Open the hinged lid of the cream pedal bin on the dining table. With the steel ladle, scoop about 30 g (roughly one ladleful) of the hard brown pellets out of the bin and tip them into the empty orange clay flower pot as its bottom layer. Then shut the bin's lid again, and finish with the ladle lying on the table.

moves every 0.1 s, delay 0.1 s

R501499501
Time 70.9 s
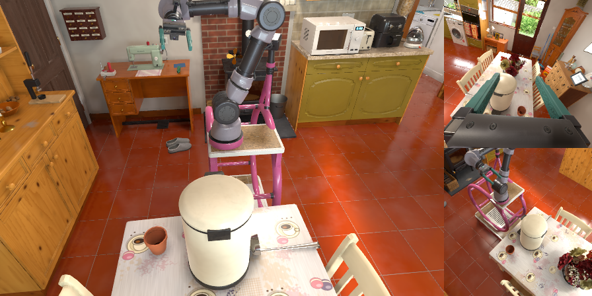C536 R465565488516531406403487479080e552551547

R501500501
R500502500501500499500
R500506499502500498500e497499503
R500511497504500497500e496498507
R500516496506499495500e494498509
R499521495508499494500e491497509
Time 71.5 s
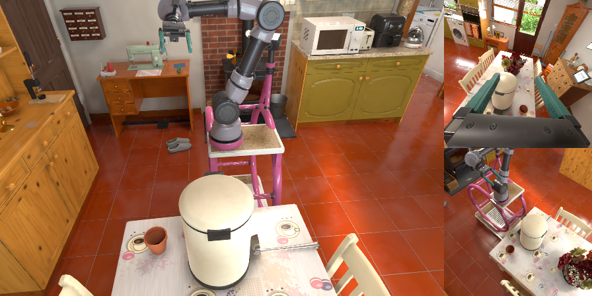C536 R465567487517534407403490479080e551551548

R499526493510500493500e490497511
R500530492511500493500e489497513
R501533491512499493500e486496513
R502536491514500493500e484496513
R503540490516500493500e483496513
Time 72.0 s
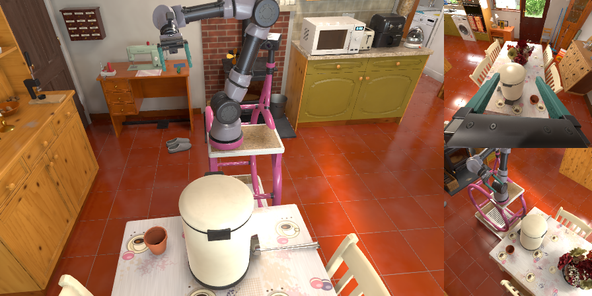C536 R464582482523547415403507477080e545549554

R504542489517501494500e480495513
R504544489517501495500e479495511
R506545489517501496500e478495510
R507545489518501498500e476495508
R508545489517502499500e476495506
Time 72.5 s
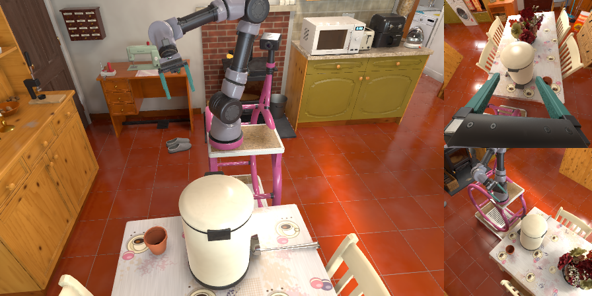C536 R466602477529565430404523482080e534546561

R508544489516502501500e476496504
R509542488515502503500e476496502
R510539487514502505500e477496499
R512537487512501506500e478496497
R513535486510501506500e479497495
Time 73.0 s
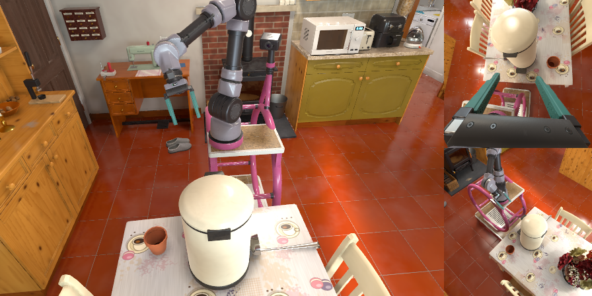C536 R470628469526585454404526493080e521544562

R513532486508501507500e480497493
R514529485507501508500e482497491
R515525485504501508500e485498491
R516523485502500507500e487498490
R517520486501499506500e489498490
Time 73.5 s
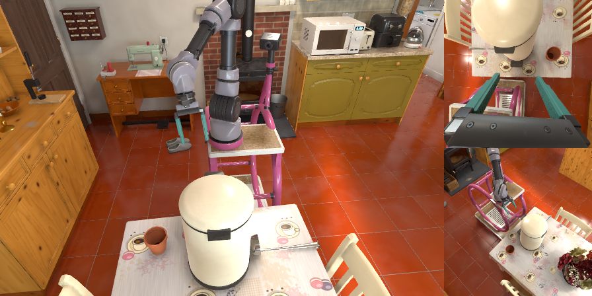C536 R477646461514593466401514497080e511542558

R518518487500499506500e490498489
R518514487499499505500e492499491
R517512489498499504500e494499491
R516510490498499504500e495499492
R515508492498499503500e496499493
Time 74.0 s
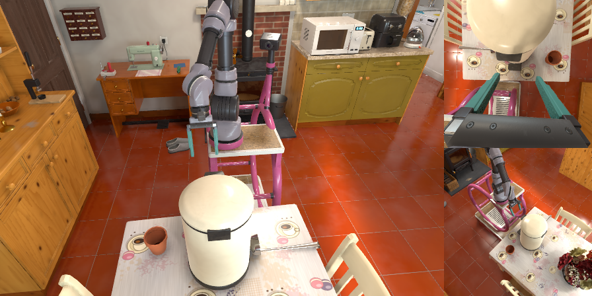C536 R486655453505594467400504496080e506542552

R513506494498499502500e497500494
R510504496
R507502497499499501500
R505501498
hold
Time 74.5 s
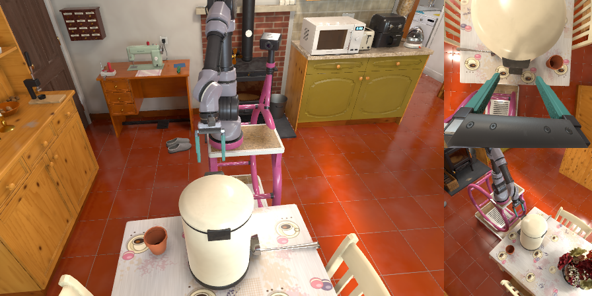C536 R492659450502594465400500494080e505541549

R501499501
hold
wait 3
R501498502
hold
hold
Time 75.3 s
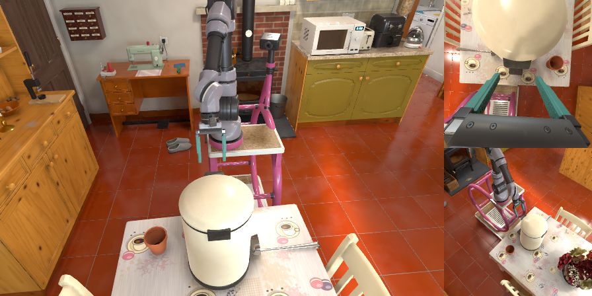C536 R492659450502593464400500494080e505541549

hold
R502510500501499500460
R502523498501497500460
R502535496502496500460
R503540496502496500460
R503537494502496500483
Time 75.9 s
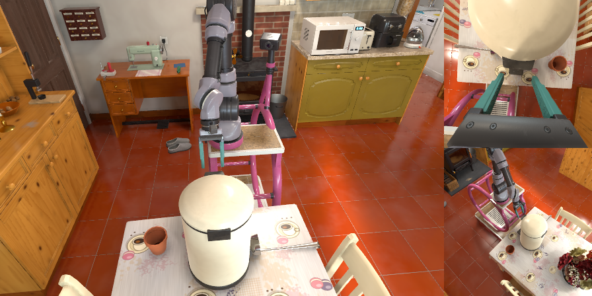C536 R492667449503594466400500490046e504541540

R502529493501497501500
R502514491
R502500490
R502485493500499500500
R501475498
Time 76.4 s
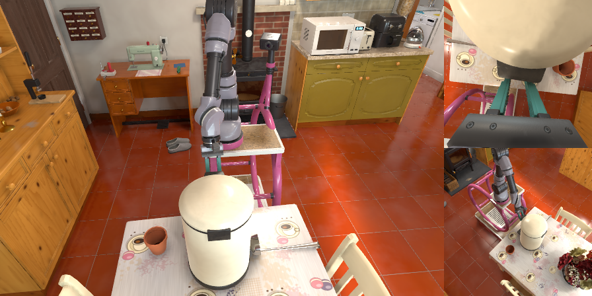C536 R493679444504595468401500486029e504543523

R501464498498496499500
R501456494496493499500
R500450490494491499500
R500447486493491498500
R501445482492490498500
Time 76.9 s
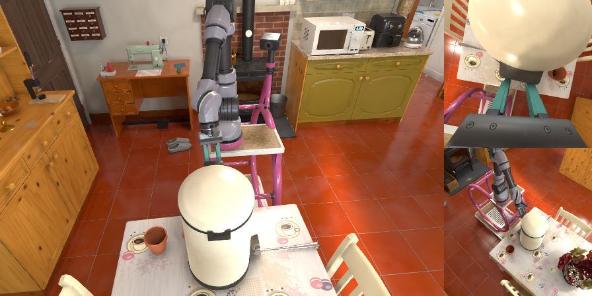C536 R494664442508594466402500479029e504541539

R502444478492489497500
R503446473492489497500
R503449468491490497500
R504453463491491496500
R504457460491493496500
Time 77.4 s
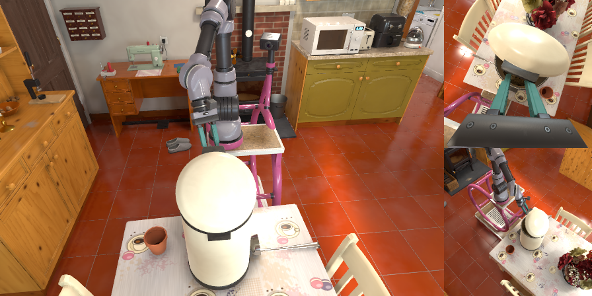C536 R494633428520587454408500460029e503541545

R505462456491495495500
R505465453490497495500
R505471450490499495500
R505476449491500495500
R505482451491500495500
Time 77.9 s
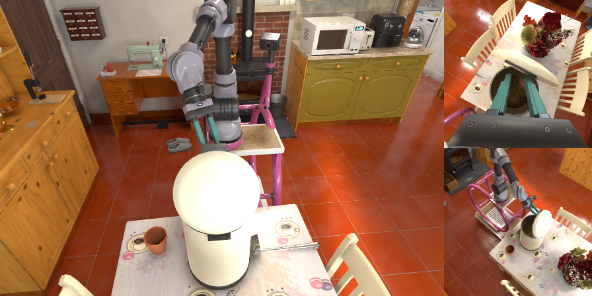C536 R496614404531576443412500453029e503542531

R505487455492500496500
R505492463493500497500
R504495471494500498500
R503496478496501498500
R502497483497501498500
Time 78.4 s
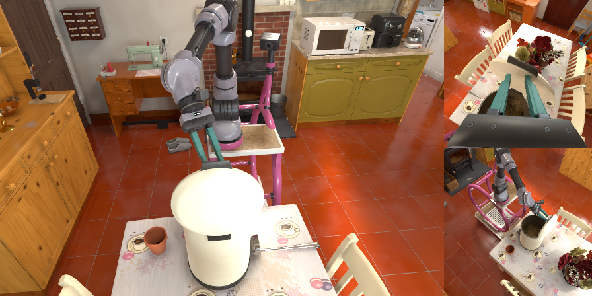C536 R498609382536566434412500452029e504545515

R502499491498500499500
hold
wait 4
R501498502
hold
hold
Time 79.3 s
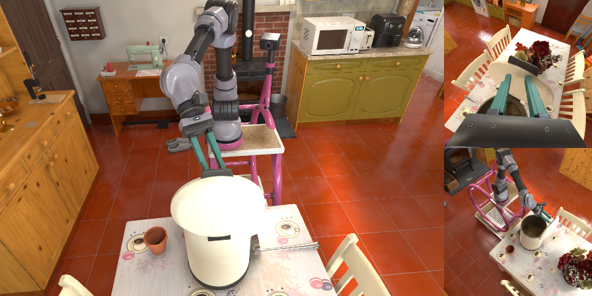C536 R498608377537564432412500453029e504546511

hold
R503503512500499501506
R506508523501497503500
R510513536502494504500
R514520542503492506500
R520527541504491507500
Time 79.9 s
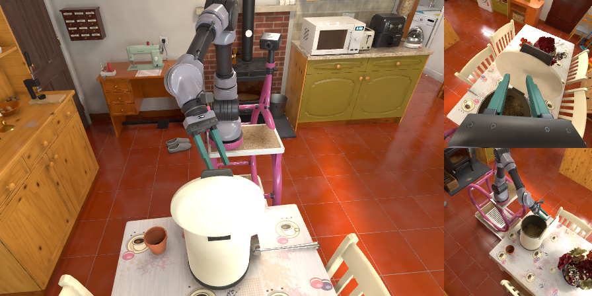C536 R501613388538567436415497448035e504544517

R527534533505490508500
R533539523505490508500
R535540515504490507500
R536541511504490507500
R535541510504491507500
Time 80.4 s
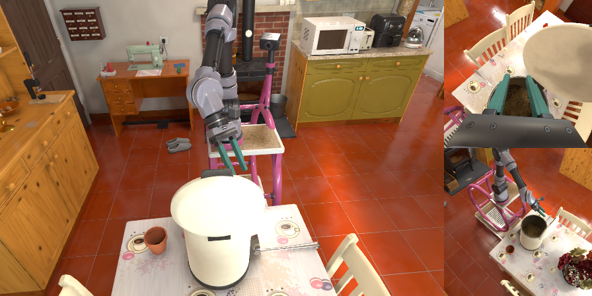C536 R516633401538576448426491433035e505543522

R536541510504491507500
R535541509504491507500
R536541510504490508500
R535540510504490508500
R535541510504491507500
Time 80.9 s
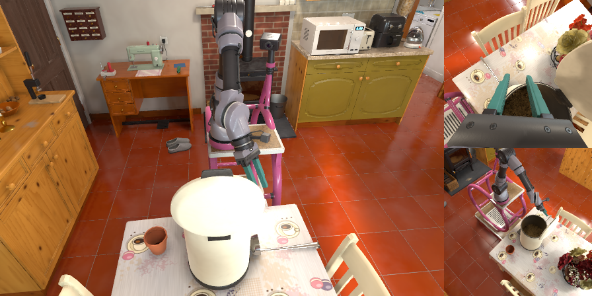C536 R535655405535585460440487421035e510545512

R535541510504491507500e521511475
R535541510504490507500e524512475
R535540510504490507500
R534540509503491507500
R535540510503491507500
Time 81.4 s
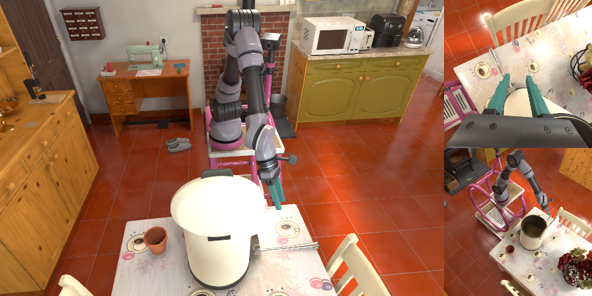C536 R553677409530591473457487411035e521551498

R535541510504491507500
R534541510504491507500
R534540509504490507500
R534540509503490507500
R534540510503491507500
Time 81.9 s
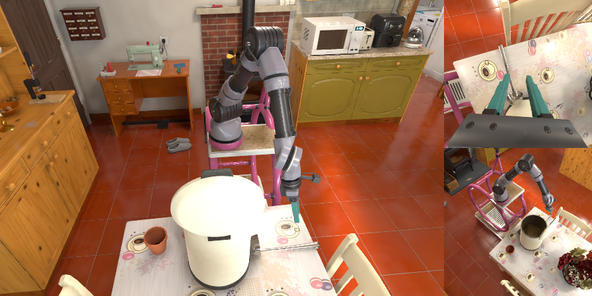C536 R571699414522596484475490404035e538562486

R533540510503491507500
R533540509504491508500
R534539509504490507500
R534539509503490507500
R533539509503491507500
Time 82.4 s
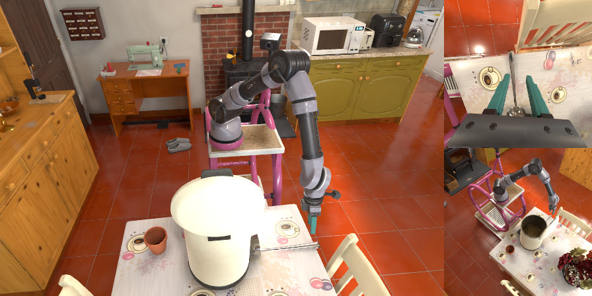C536 R589721418510599494493494400035e560579479

R530536509503492507500
R526531507503493506500
R519523506502494504500
R513515504501496502500
R506506502
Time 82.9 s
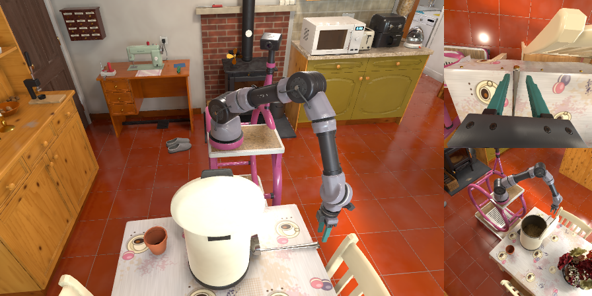C536 R603738421500600500506500400035e577598478

hold
hold
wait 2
R499498500
R498498499
hold
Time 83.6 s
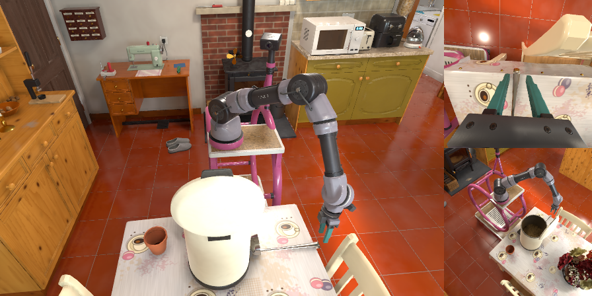C536 R604739421500600500507500400035e579600478

hold
R499499501
hold
R499502501
R500510502
R500518502
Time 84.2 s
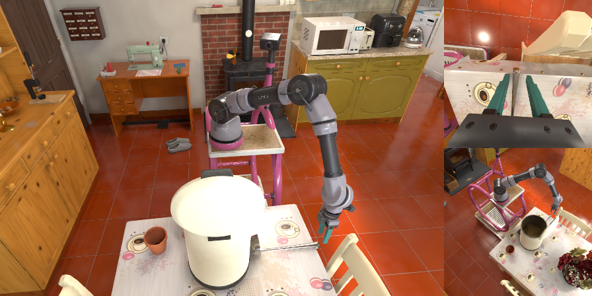C536 R603740421500600500507500400035e578600477

R501524502
R500525502
R500520502
R500514502
R500511501
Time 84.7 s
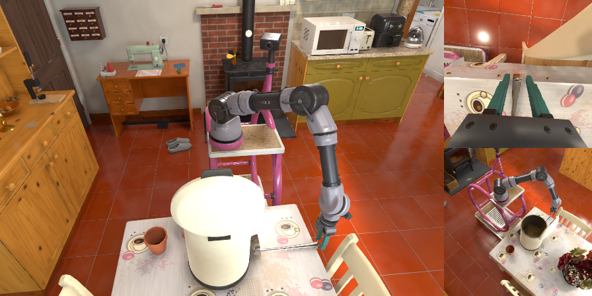C536 R603752422500600500507500400035e581608474

R499509501
hold
R500500501
R500499501500500500497
R500499501500500500496
hold
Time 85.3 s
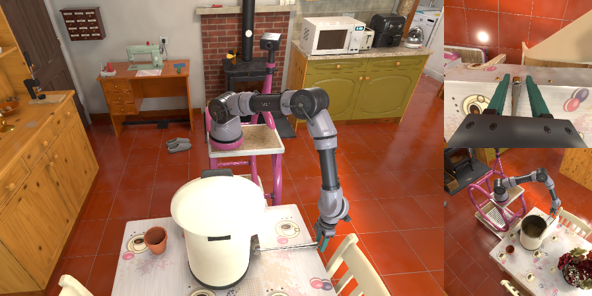C536 R603755422500600500507500400035e581611473

hold
R499499501500500500497
hold
R500499501500500500497
R500498501
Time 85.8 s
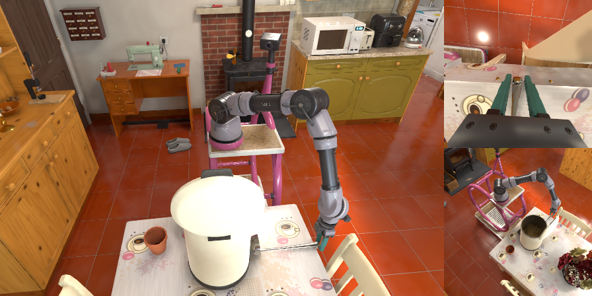C536 R603755422500600500507500400028e581611473

R500498501500500500497
hold
R499499500500500500497
hold
R499499501500500500497
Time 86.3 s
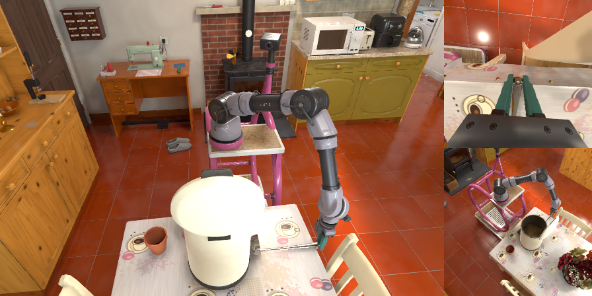C536 R603755422500600500507500400020e581611473

hold
hold
R500499501500500500496
R500499501500500500508
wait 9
R503490501500500499509
R507481501
R508474502500500498500e493481504
R508470502500500497500
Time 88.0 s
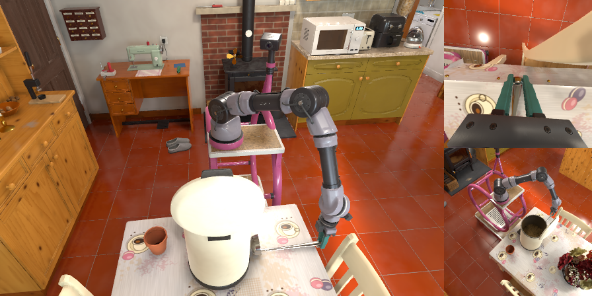C536 R605752422501600500507500400020e581609474

R507461501500500495500
R508453501501500494500
R506447501501500493500
R503445501501500493500
R497444501501500492500
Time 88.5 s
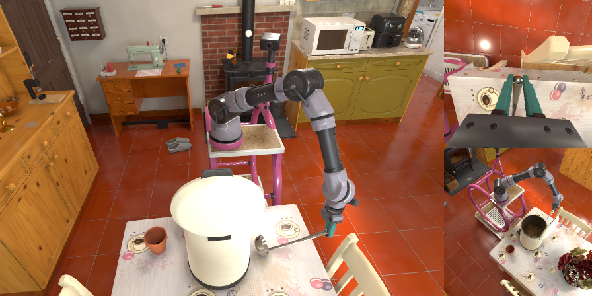C536 R609731422510600501507500400020e572593477

R491445500501500492500
R486446500501500491500
R480448499501500491500
R473453498501500491500
R468457499501500490500
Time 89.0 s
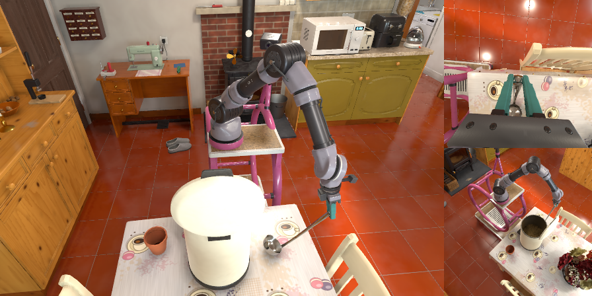C536 R604703422525597501507500400020e553573481

R463463498501500488500
R458469498502500486500
R457478497502500484500
R459486498502500483500
R465495498502499485500
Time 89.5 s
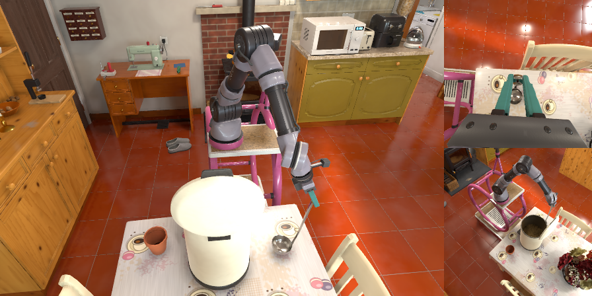C536 R584685421547588503507500400020e527561483

R472503499501499487500
R484511500501500492500
R492515501
R498512501
hold
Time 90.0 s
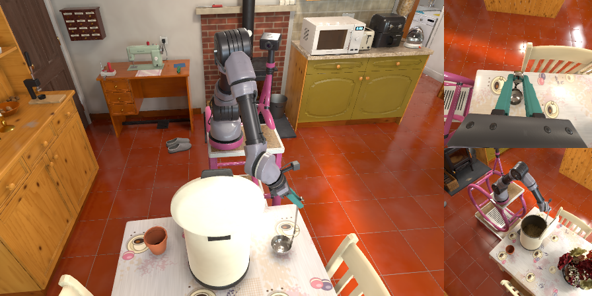C536 R572686420563577504507500400020e512563477

hold
hold
R502491501500502500490
R503478501500505500500
R503461500500509500500
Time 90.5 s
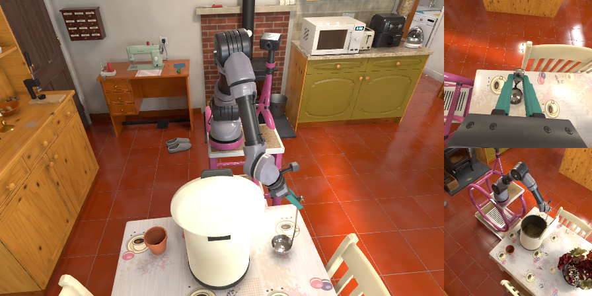C536 R571685420563577503504500400020e511563477

R501451499500512499500
R499445499499513499500
R496444498499513499500
R494443498499513499500
R491445497499512499500
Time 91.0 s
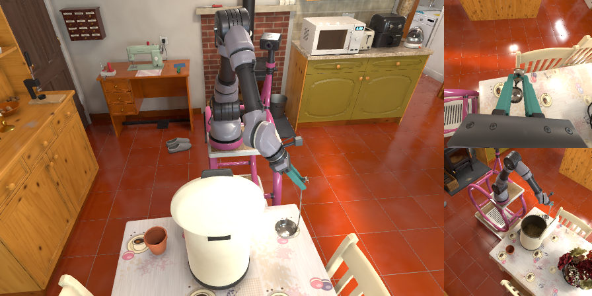C536 R570659418563577489483500402019e512551497

R490445497499512500500
R490445497500512500500
R491444498500512499500
R490444497499513499500
R490445497499513500500
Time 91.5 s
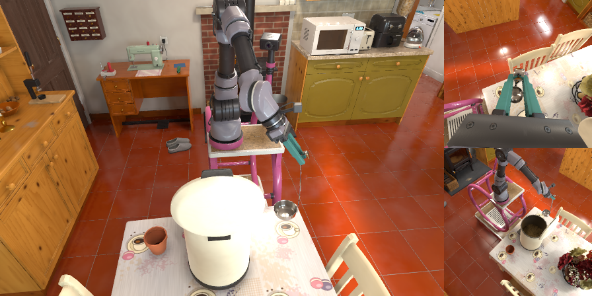C536 R565630417560576475461501408019e510544518

R488445496499513500500
R482447496499514499500
R475450495499515499500
R467457493499516499500
R460464492498516499500
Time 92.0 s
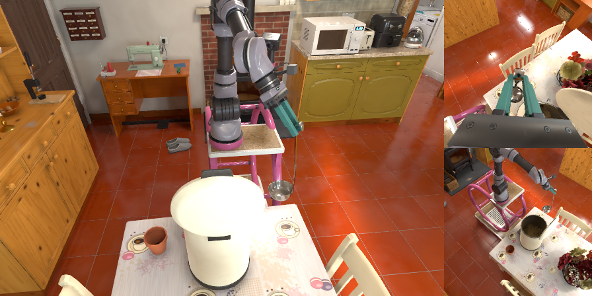C536 R555603414552576460439500421019e508541534

R453473491498516499500
R448482491499516499500
R446490490499516499500
R445495490498515499500
R445498490498514500500
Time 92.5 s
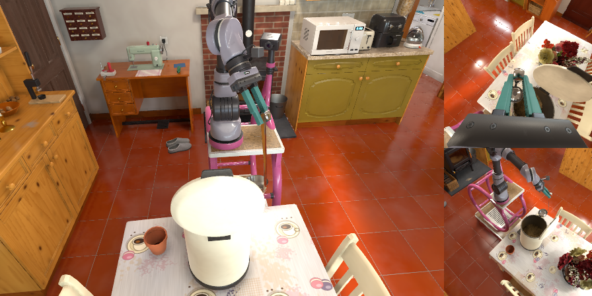C536 R528593409540574445419500442019e506541541

R445499491499513500500
R449499492499513500500
R456498493499511499500
R468498496499508500500
R479499497499506500500
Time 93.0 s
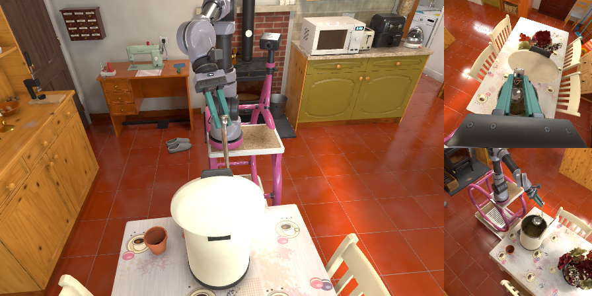C536 R502593404527572436408500461019e505541540

R490499499
R497499501500501500500
hold
R502498501
R502500501
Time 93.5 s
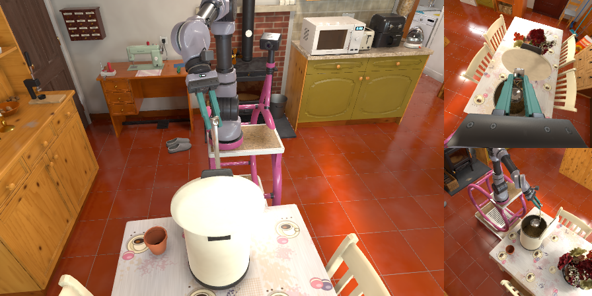C536 R497593404524572435406500465019e504541540

R500508504499500499500
R498518508497500499500
R497531513495500498500
R496540516494500497500
R495545518494500497500
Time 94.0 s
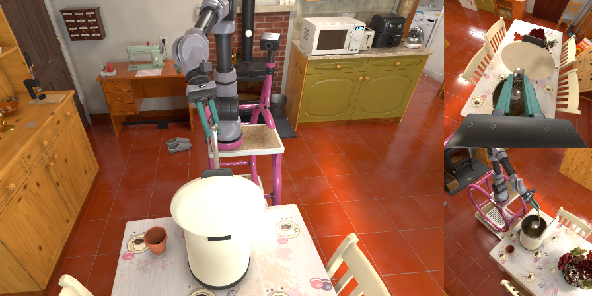C536 R497603407526568431406500465019e504541543

R495547518493500497500
R495548517493500497500
R495548515494499497500
R498549509496499498500
R500549502497500499500
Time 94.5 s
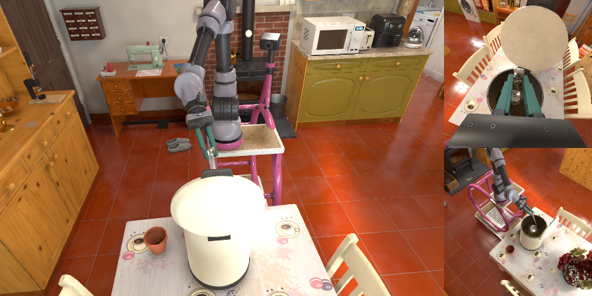C536 R494629415530557424407501464019e503541543

R502543497
R503534495
R503527495
R503522496
R503520496
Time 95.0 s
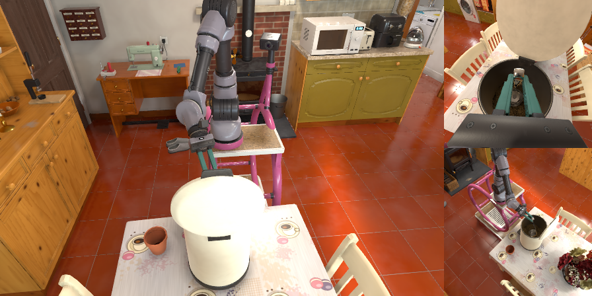C536 R494649413530555422406501465019e502542525

R503521496
R503522496
R504522497
R504520497
R503518497
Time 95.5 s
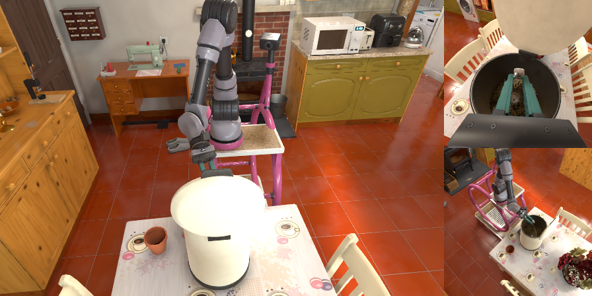C536 R495658411530555422406500465019e502545513

R502512498
hold
hold
hold
R502504500
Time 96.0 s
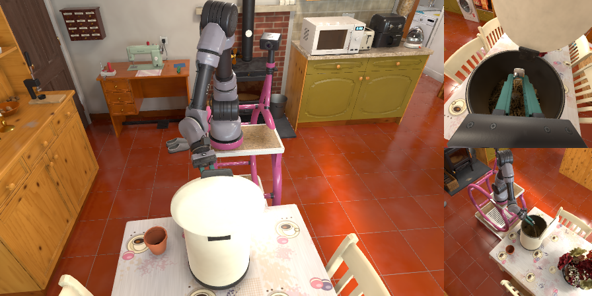C536 R495662410530555422406501465019e502547508

R503506500
hold
hold
hold
hold
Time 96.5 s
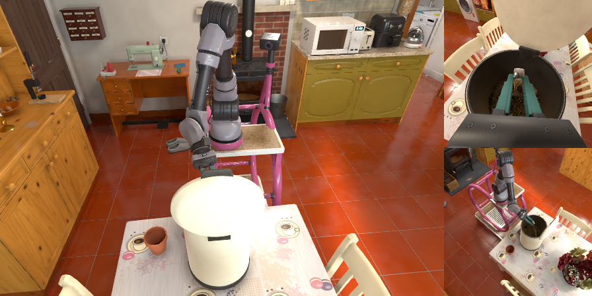C536 R495663410530555422406500465019e502547507

hold
hold
hold
hold
hold
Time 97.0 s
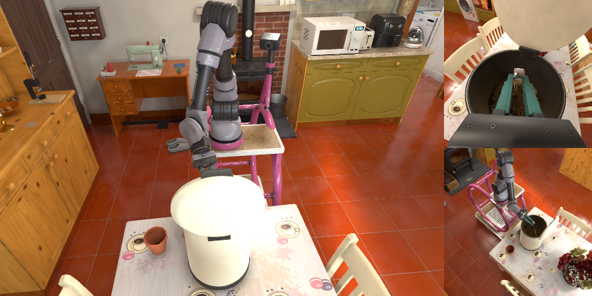C536 R495663410530555422406500465019e502547507

hold
hold
hold
hold
hold
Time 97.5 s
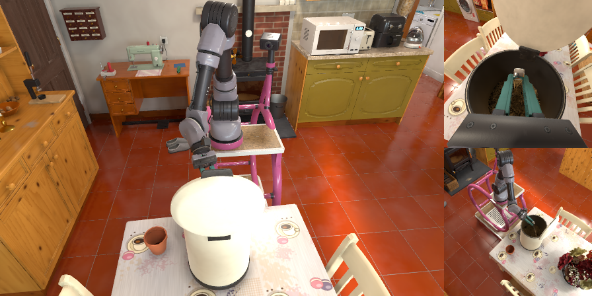C536 R495663410530555422406500465019e502547507

hold
hold
hold
hold
hold
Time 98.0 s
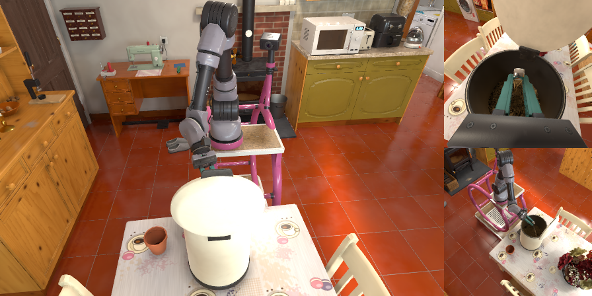C536 R495663410530555422406500465019e502547507

hold
hold
hold
hold
hold
